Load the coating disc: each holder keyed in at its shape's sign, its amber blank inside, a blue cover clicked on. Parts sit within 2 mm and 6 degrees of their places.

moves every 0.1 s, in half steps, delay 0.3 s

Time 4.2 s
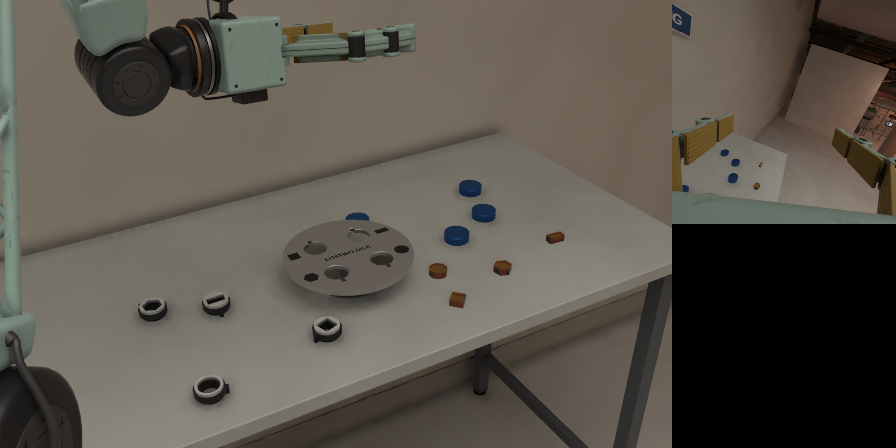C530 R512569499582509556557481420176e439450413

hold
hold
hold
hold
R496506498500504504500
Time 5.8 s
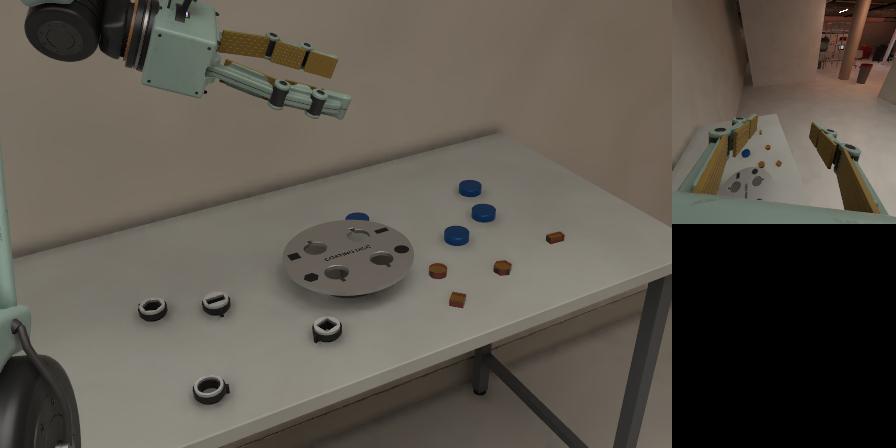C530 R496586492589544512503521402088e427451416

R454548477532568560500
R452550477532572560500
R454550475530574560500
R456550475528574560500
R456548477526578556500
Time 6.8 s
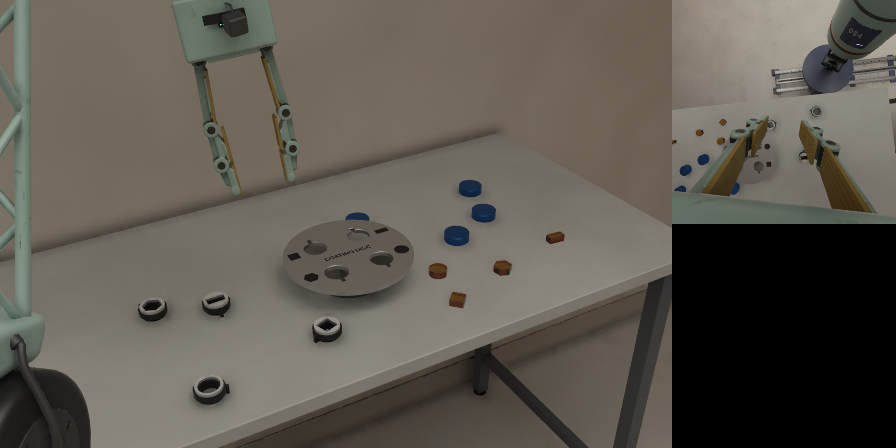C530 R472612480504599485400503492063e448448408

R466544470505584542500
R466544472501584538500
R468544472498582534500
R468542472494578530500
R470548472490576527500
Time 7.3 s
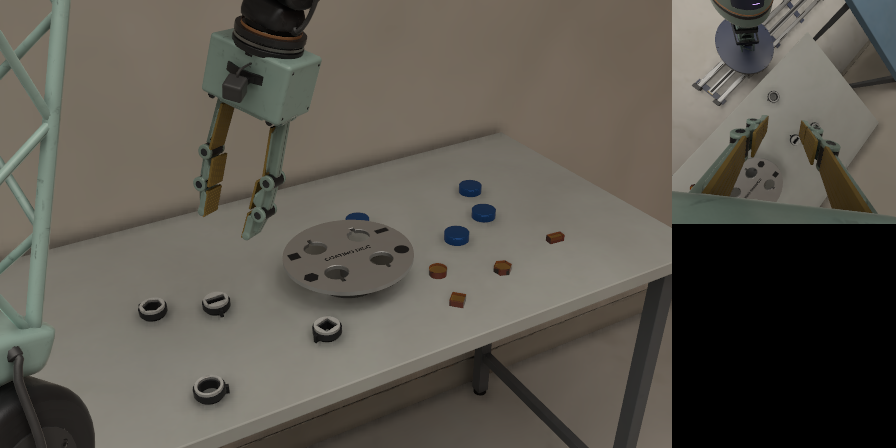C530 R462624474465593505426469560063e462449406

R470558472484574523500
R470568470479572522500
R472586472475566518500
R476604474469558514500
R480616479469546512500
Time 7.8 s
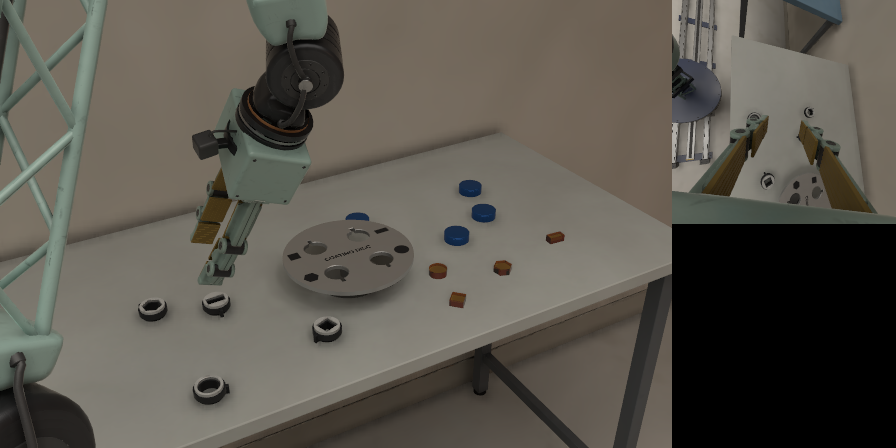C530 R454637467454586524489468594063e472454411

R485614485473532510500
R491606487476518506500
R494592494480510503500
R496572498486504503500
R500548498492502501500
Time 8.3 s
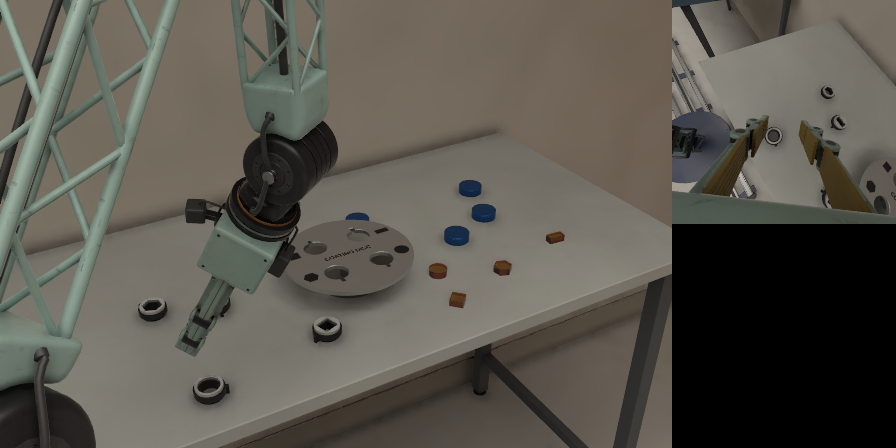C530 R449666462453586520527492596063e485475438

R502528500496500500500
hold
hold
hold
R500500500
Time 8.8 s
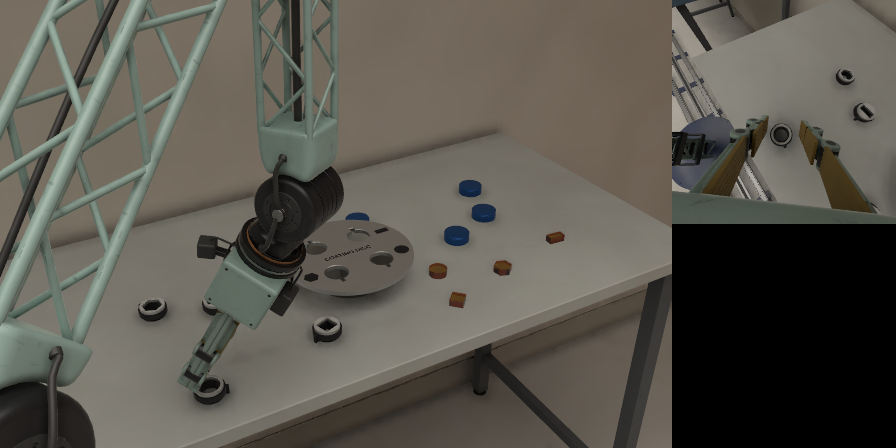C530 R449678461451586514529500596063e490487449

hold
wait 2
R500504498
R502508496
R502512496
R502512498
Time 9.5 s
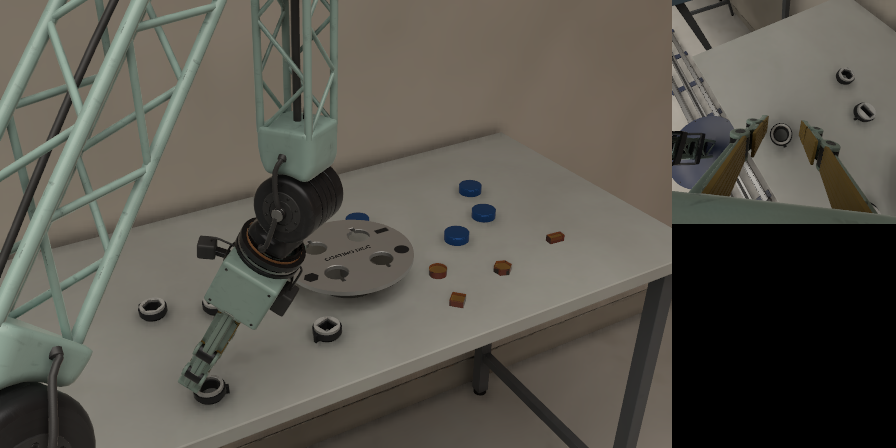C530 R449677461452586515529500596063e489486449

R502512500
R502512500
R500512498
R500512500
R500512500
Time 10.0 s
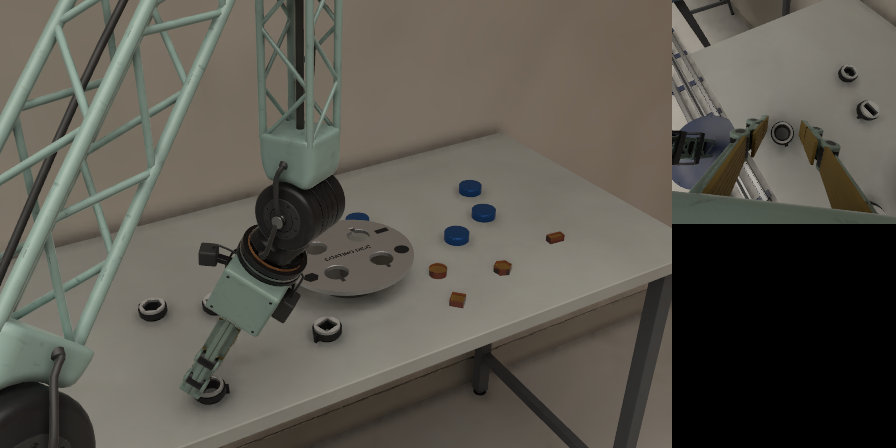C530 R449680461452586515529500596063e492490452

R500512500
R500512500
R500510500
R500510500
hold
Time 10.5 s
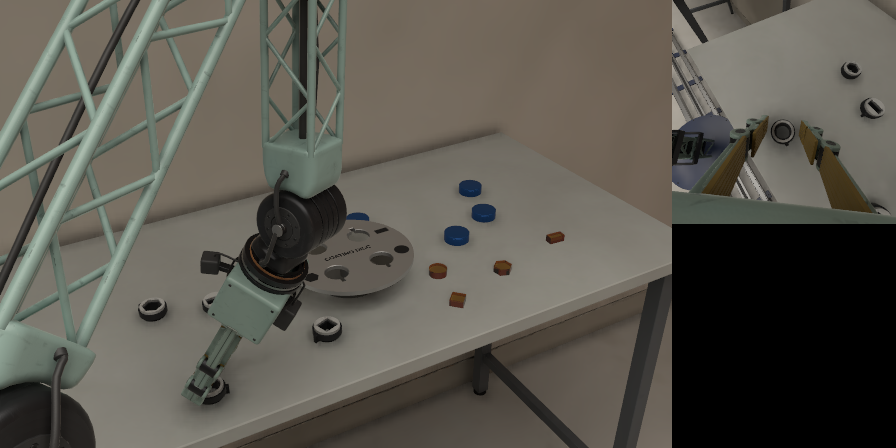C530 R449684461452586515529500596063e493493454

hold
hold
R500500500500500500482
hold
hold
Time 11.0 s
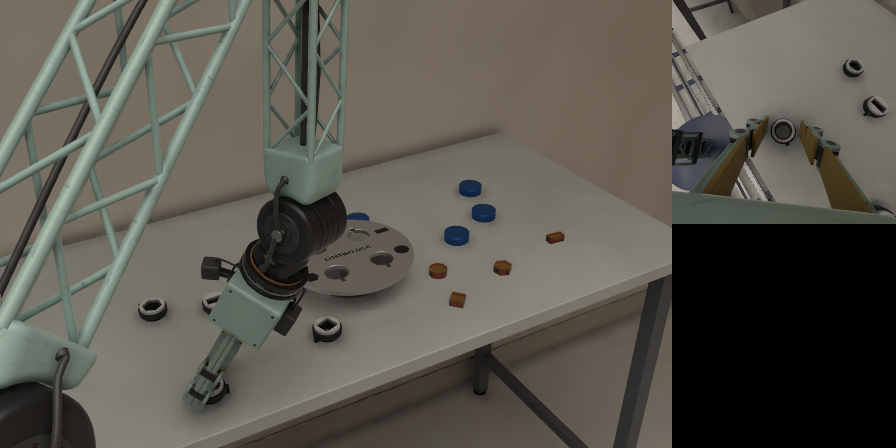C530 R449685461452586515529500596063e493494455

hold
hold
hold
R500500500500500500495
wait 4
R502484502502500498500
R504466506504502496500
R514442523506510494500
R529432548505520492500
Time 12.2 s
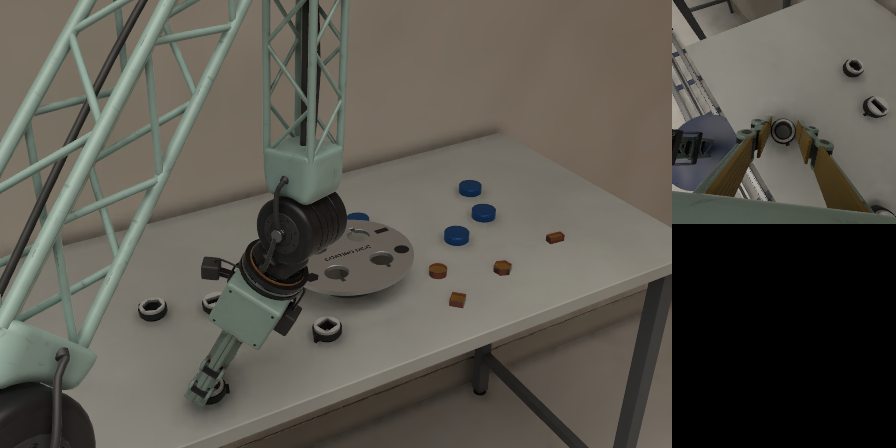C530 R449685461452586515529500596049e493493454

R552438579503532490500
R569452599503542490500
R582472610504550494500
R588480612504554496500
R594488612504556496500
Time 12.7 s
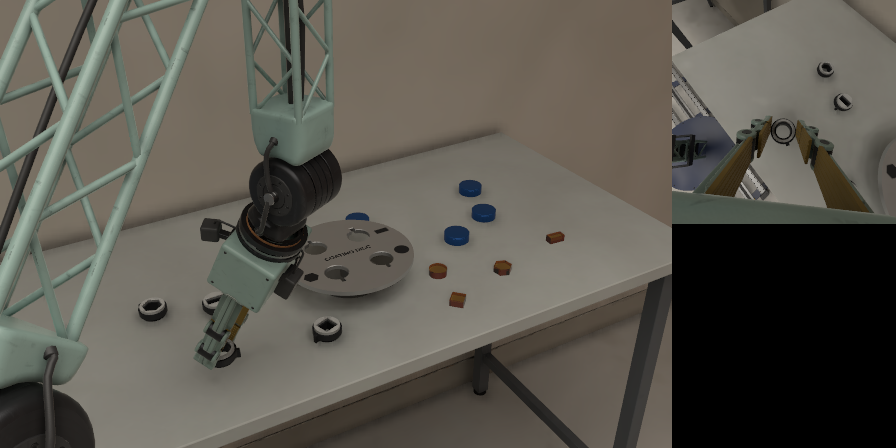C530 R457671472462589525545495589049e484477442

R600490607504558498500
R606490603506558500500
R607492599506558502500
R611492594506558502500
R611494588506556504500
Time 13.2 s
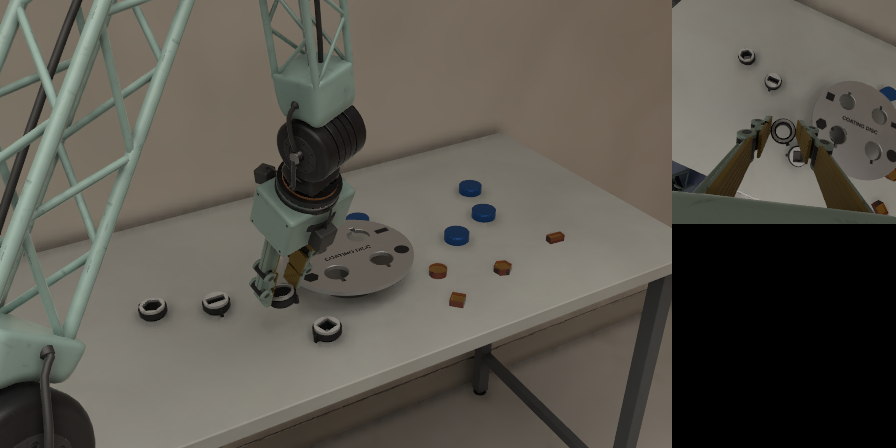C530 R480667500478590539580494559049e485477441

R606496579506552504500
R595500567506548504500
R578504553506538502500
R559508538506528502500
R536514522504516500500
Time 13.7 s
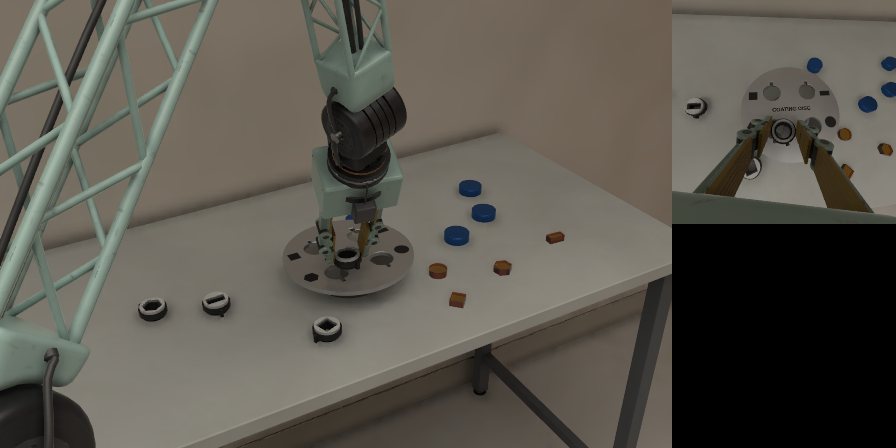C530 R507666522494588547599499516049e491483444

R517518511502508500500
R504514502
hold
hold
R500500500
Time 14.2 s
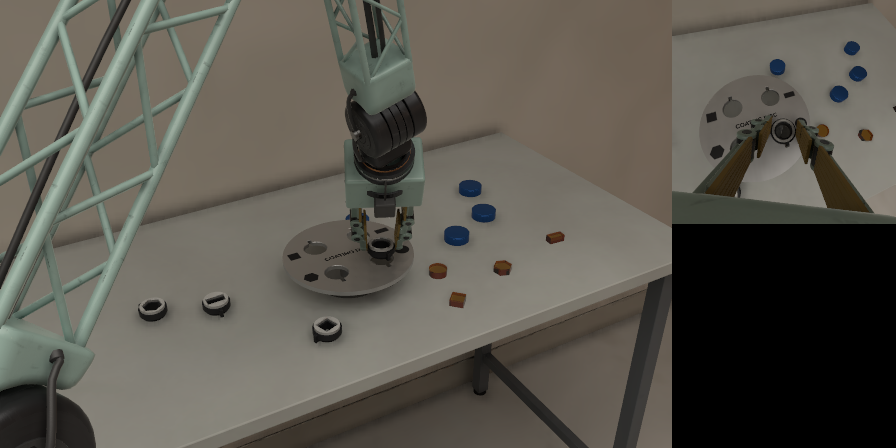C530 R518669529500587550600501499049e494487447

hold
hold
hold
R500502500
R500506498500498500500
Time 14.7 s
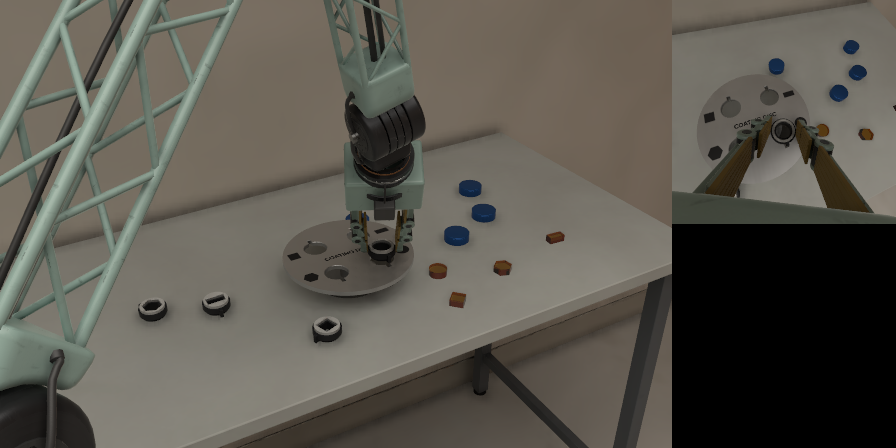C530 R518669529501587550600500498049e494487447

R498508498
R500510498
R500510500
R500510500
R498508500
hold
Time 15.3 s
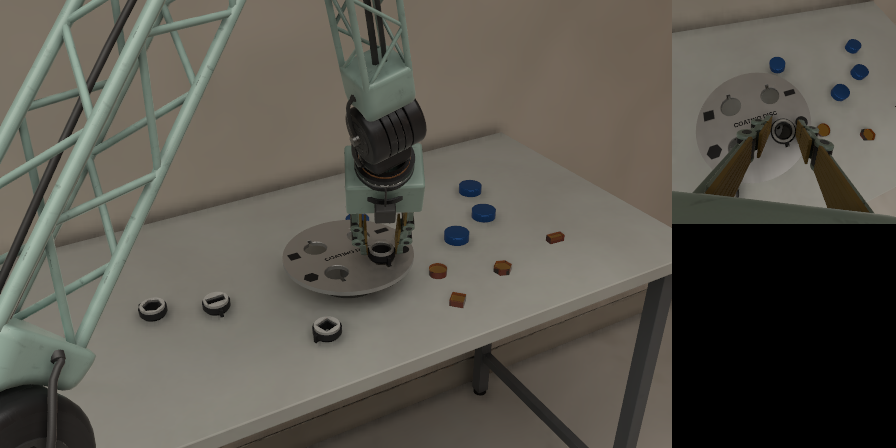C530 R518671529500587550600500499049e495488448

R500502500500500500514
hold
hold
hold
hold
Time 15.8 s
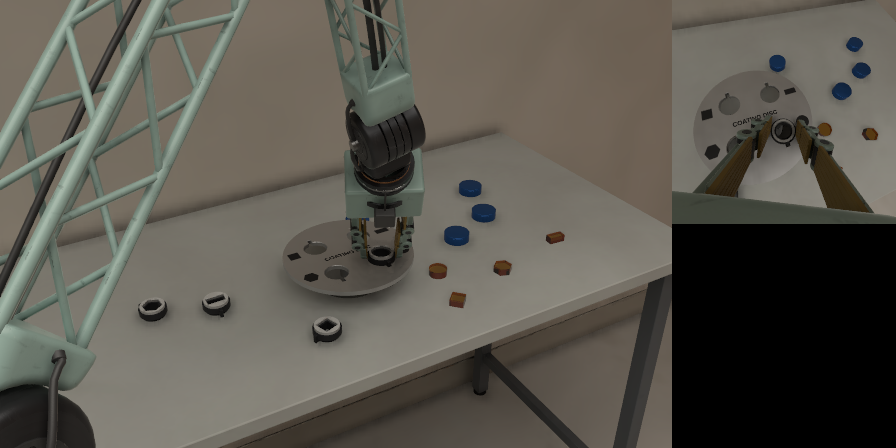C530 R518672529500587550600500499049e496489449

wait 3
R500488500
R498478498
R491472487500498498500
R480476471498496498500
R460484447496492496500
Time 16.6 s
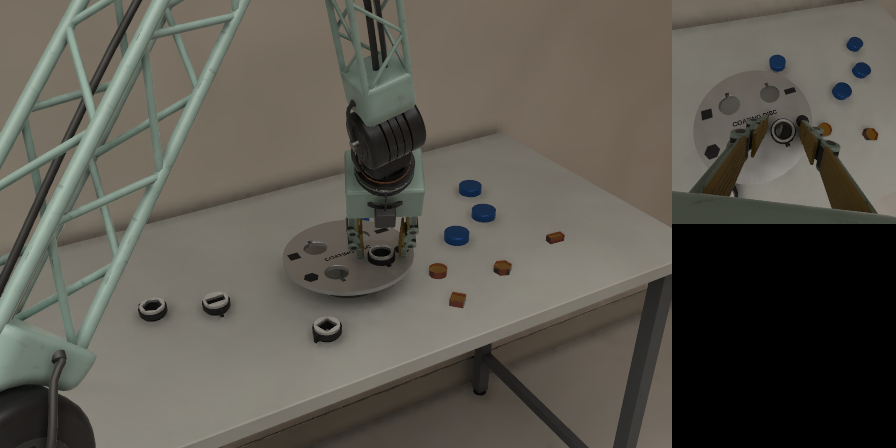C530 R518671529500586550600500499063e495488448

R444494424492490497500
R433504406488488497500
R431512397486486499500
R433524398484486501500
R440536410484488501500
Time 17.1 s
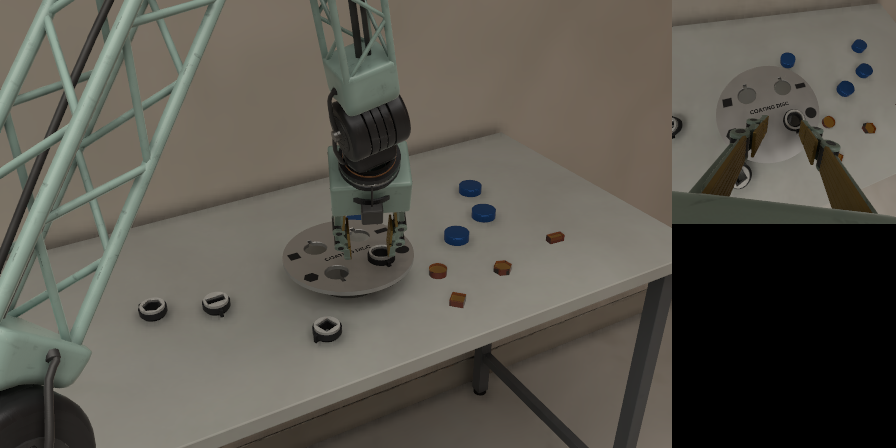C530 R509666516500588547600497505063e489480442

R453546433484490503500
R469550454486494505500
R484546475490496505500
R493532488
R498516496496498502500
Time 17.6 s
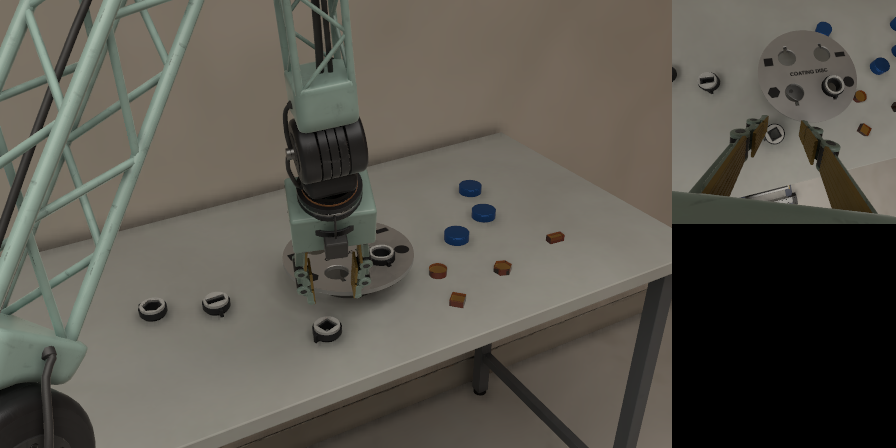C530 R495673495497593537599497515063e487480444

hold
hold
hold
hold
R500504500
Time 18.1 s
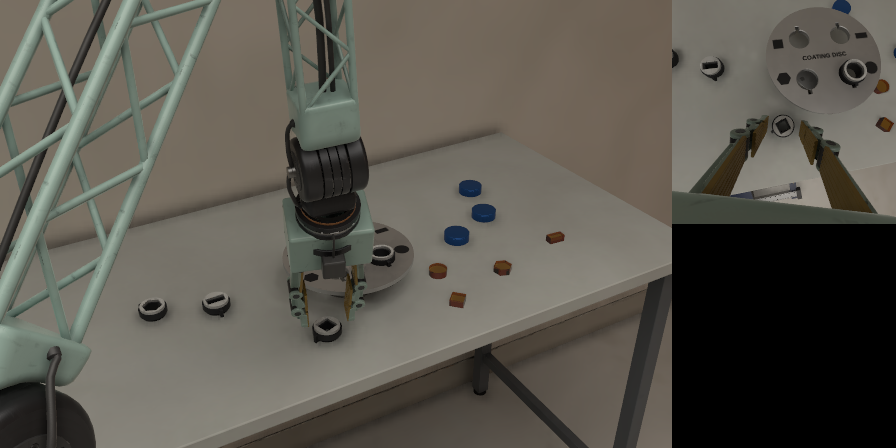C530 R494679493494594534599500516063e489483446

R498508502
R498510504
R498510504
R498512504
R498512504
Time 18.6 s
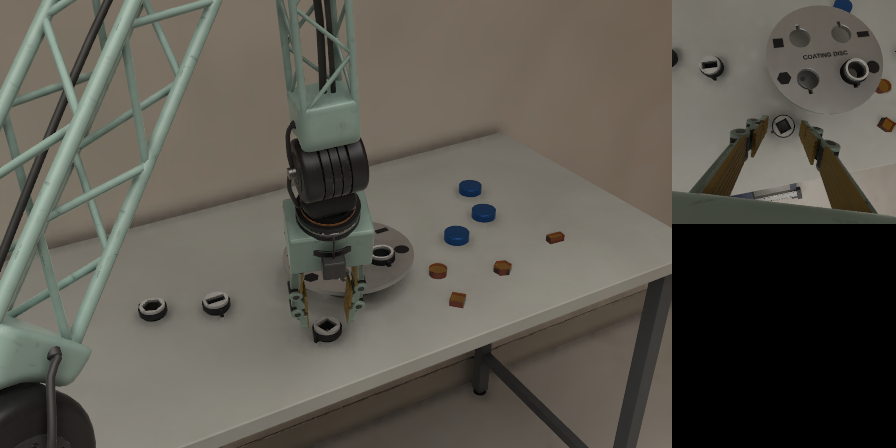C530 R493680493494594534599500516063e489484447

R498512504
R500510504
R500510506
R500510506
R498510504
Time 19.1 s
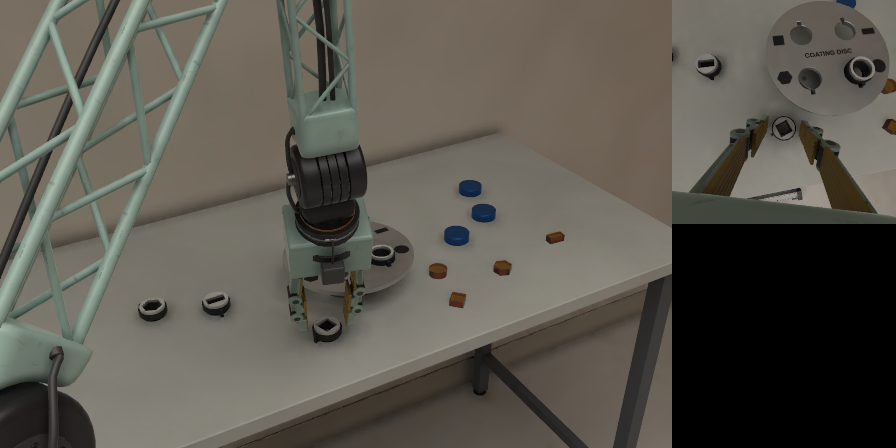C530 R493683494494594534599500516063e490487450

hold
hold
R500500500
R500502500500500500482
hold
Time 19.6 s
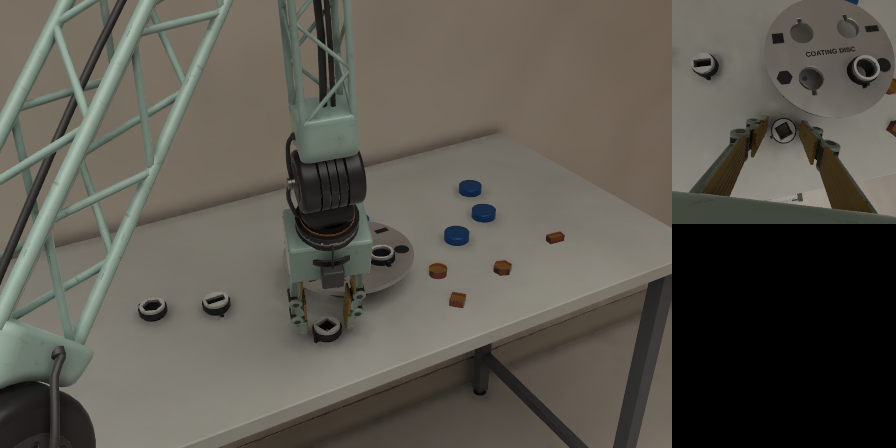C530 R493685495494594534599500516063e490489452

hold
hold
hold
hold
hold
hold
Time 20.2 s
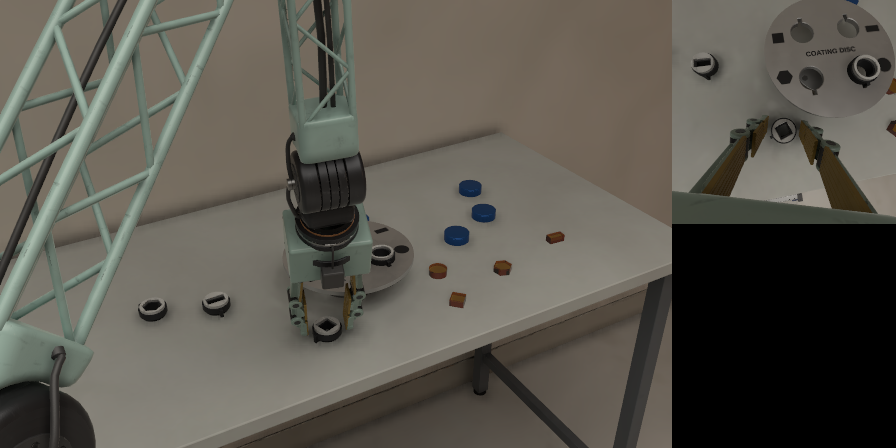C530 R493685495494594534599500516053e490489452

hold
R500498500500502500495
hold
R500500500500500500500
hold
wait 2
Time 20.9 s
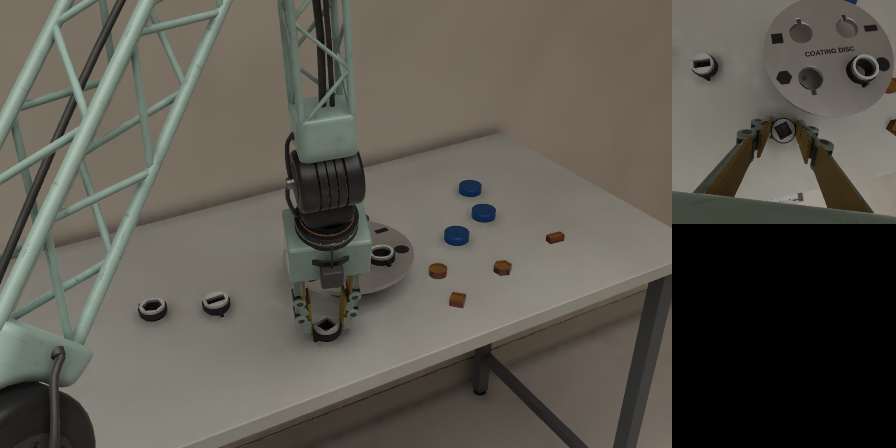C530 R493685495495594534599500516049e490489452

R500484500
R500466502504496498500
R500440504508486493500
R499424512511472491500
R498424522515448487500
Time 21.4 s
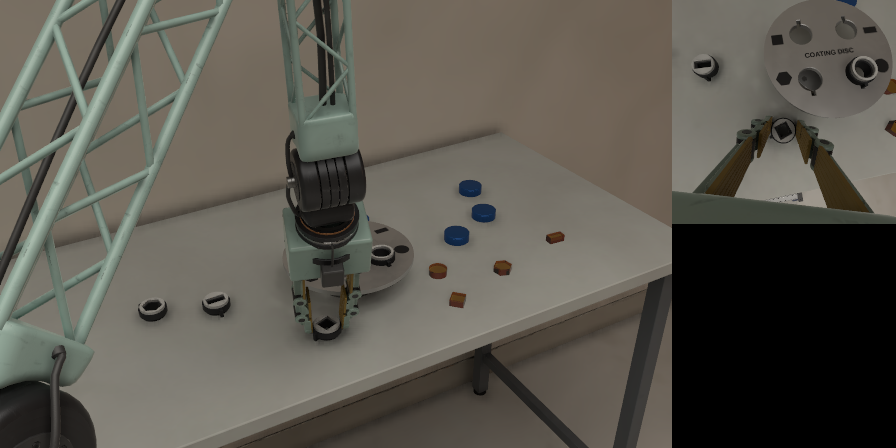C530 R493682495495594535599499517049e489486450

R500436530517426483500
R501460538517414479500
R497478536517410479500
R497492540517408479500
R499498538514406477500
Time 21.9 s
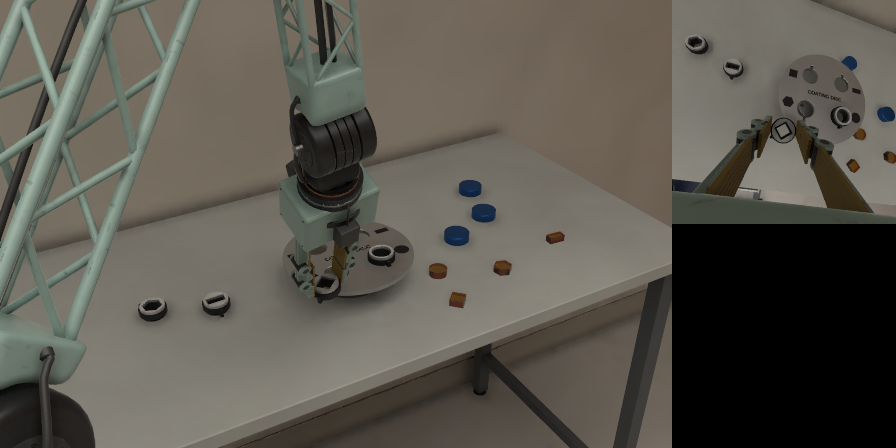C530 R493666501488590542577482561049e487476438

R499500536514404475500
R497500538516402473500
R497500536514402473500
R495500536514402471500
R495500536512402469500
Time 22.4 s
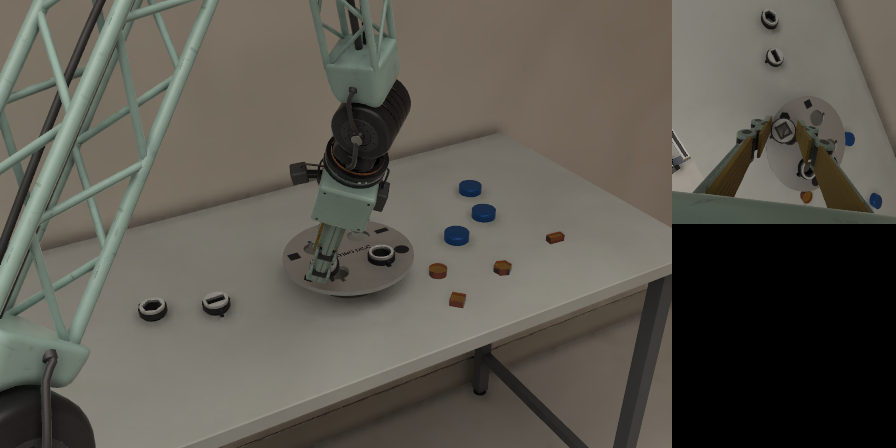C530 R492665511473589536499462593049e491480441

R497500536510402469500
R497500536508402467500
R497502536506400466500
R494500534504400466500
R495500536501400464500
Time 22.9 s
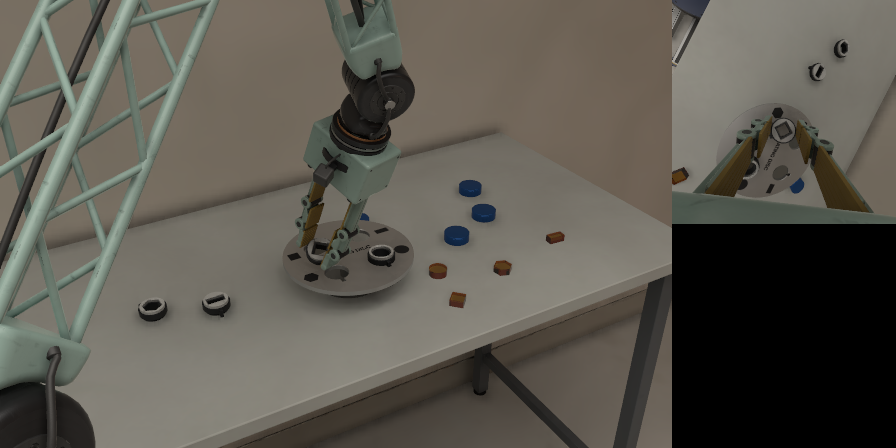C530 R491665520472594519420466550049e487484449

R495500536497398464500
R493500537493396462500
R493502537489394461500
R493504539485394459500
R495504536483402459500
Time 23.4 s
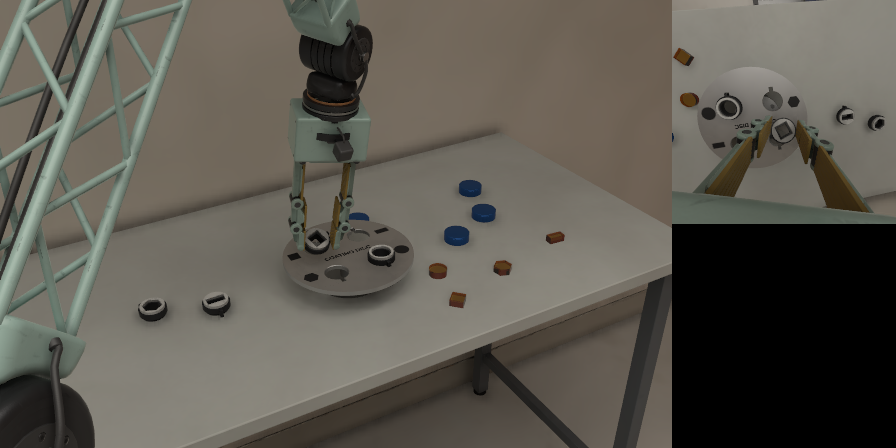C530 R490665529492600501407493463049e473488459

R494506532483412463500
R494512525484428469500
R493514521488446477500
R495516512491466485500
R496518502495484492500
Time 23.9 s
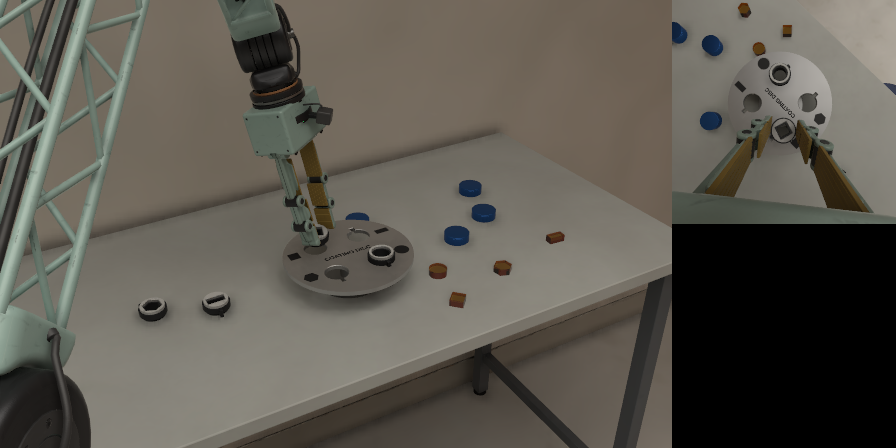C530 R489666538526596493466503406049e454494469

R500516498
R500506498
hold
R498500500500498502500
hold
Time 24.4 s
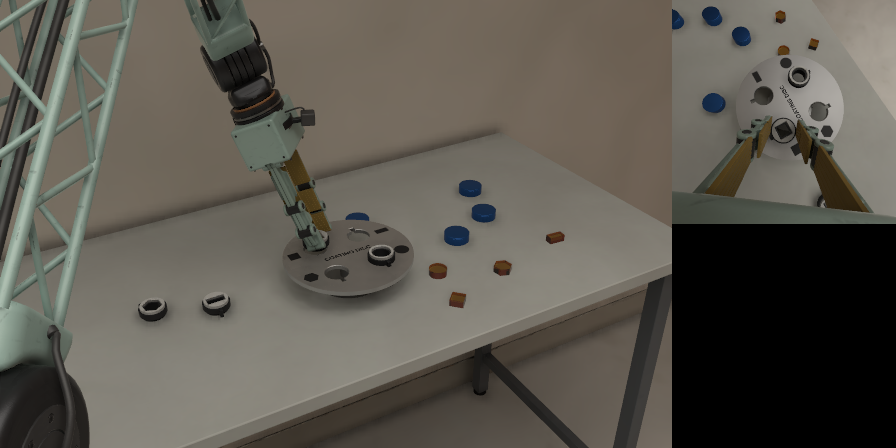C530 R488670540534594494482500402049e450498472

hold
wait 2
R498504500
R498506500
R498510500
R500510500
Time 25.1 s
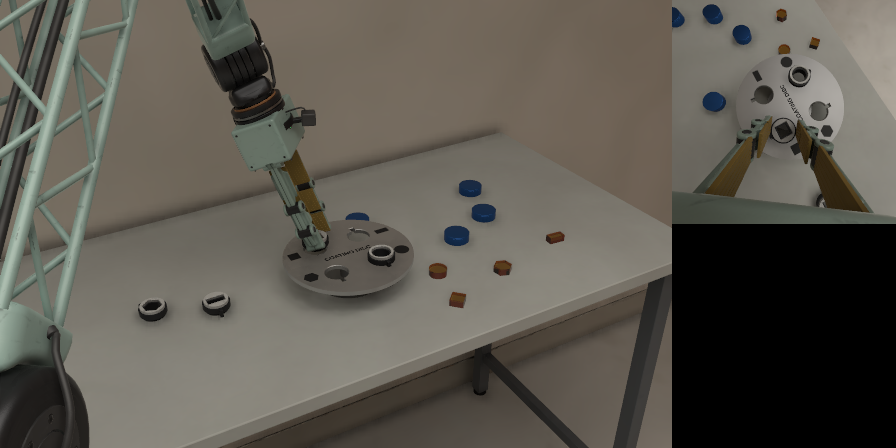C530 R488670540533594494482500402049e450498472

R500510500
R500508500
hold
R500504500500500500514
hold
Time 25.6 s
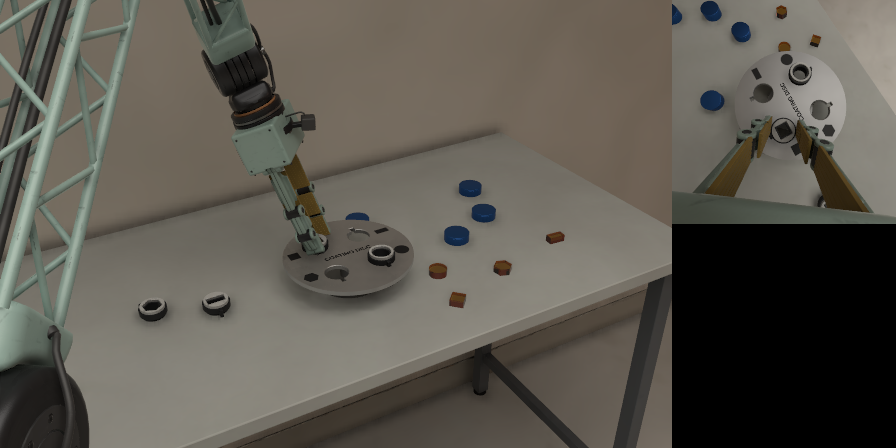C530 R488672540533594494482500402049e450499473

hold
hold
hold
hold
R500488500
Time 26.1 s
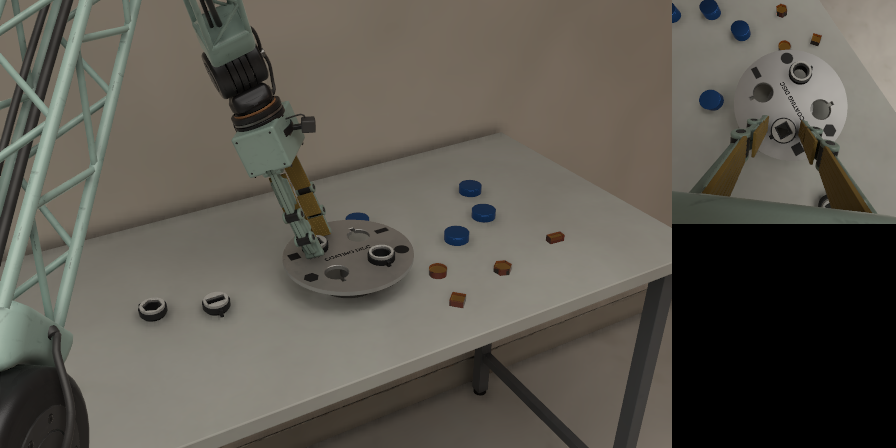C530 R488673540533594494482500402063e450500473

R498476498
R482472497500498498500
R462478495500496496500
R427490489500492494500
R400498479499488492500
R380506472499484490500
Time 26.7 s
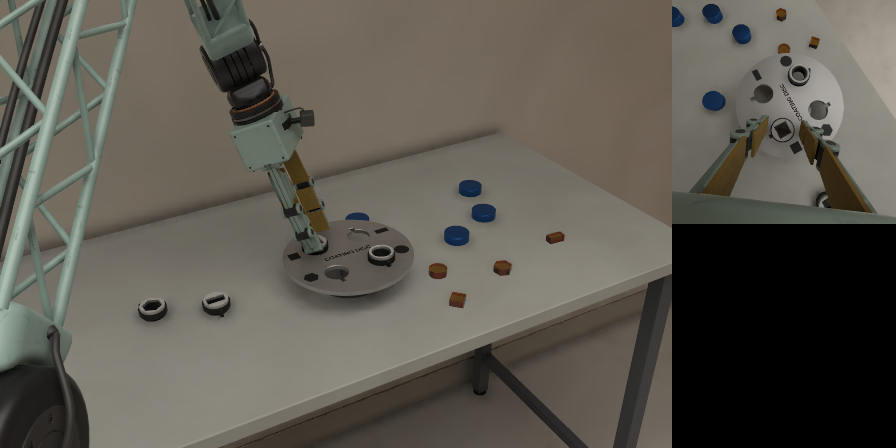C530 R486668539534594495483501401063e447496471

R371510467499484490500
R371514461497484492500
R375518457497482492500
R376520449497482492500
R378520444498482494500
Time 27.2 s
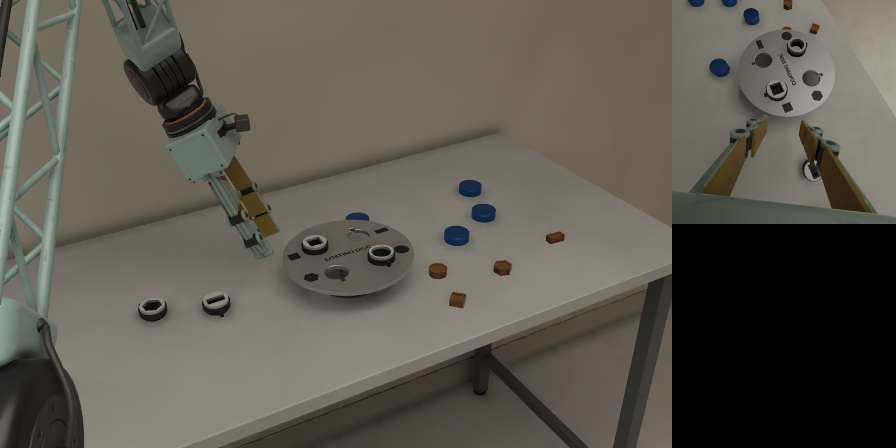C530 R458669533542591500496502400063e424493469

R388520446498482496500
R402522447498484496500
R421522453498488498500
R439522464498490498500
R464520476496494500500
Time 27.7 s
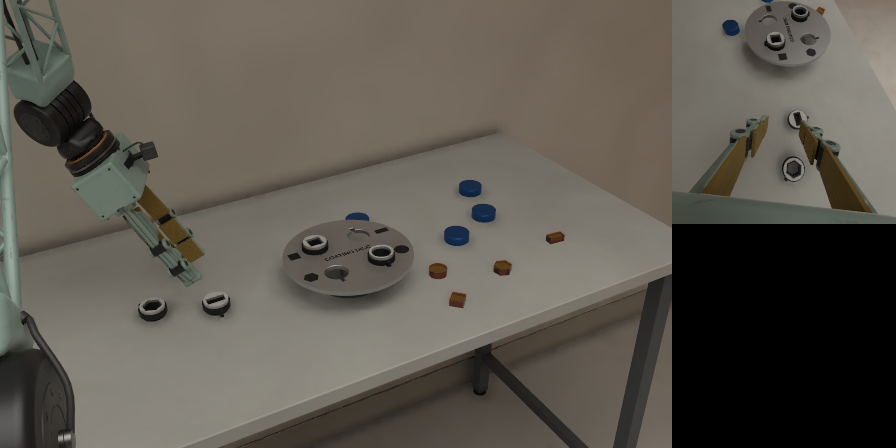C530 R427674520548587508513502401063e398493464

R481518487
R494510494
R498504498498500502500
R500500500
hold
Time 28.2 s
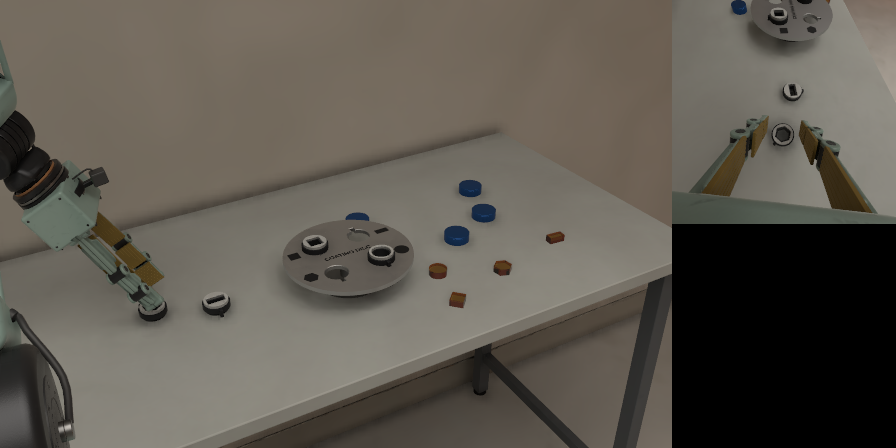C530 R416679512550586510519500402063e389496463

hold
hold
R500502500
R500506500
R500512502500502500500
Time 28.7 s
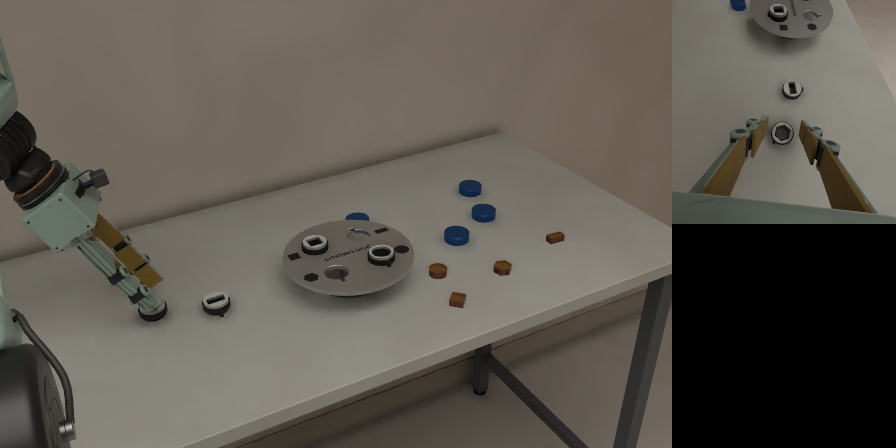C530 R415679512549587510519500402063e389496463

R500514502
R500512500
R500510498
R500510500
R500512500
